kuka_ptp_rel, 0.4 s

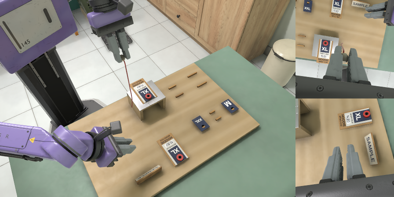R joints 96 34 79 66 109 64 -67, 671 -110 974, 22 61 -76, 94 -34 0, 13. L joints 134 19 68 82 94 89 10, 559 24 1167, 33 -13 -93, -35 -94 0, 15. Torso joints 727. Camera 906 -266 1568, -40 44 -80, 78 63 -5

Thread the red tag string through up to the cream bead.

R: PTP_REL {A1 0.02, A2 0.02, A3 -0.01, A4 0.07, A5 -0.02, A6 -0.03, A7 0.05}
L: PTP_REL {A1 -0.01, A2 0.94, A3 -2.88, A4 -6.71, A5 0.93, A6 7.37, A7 -11.75}
L: GRIP(8.1)
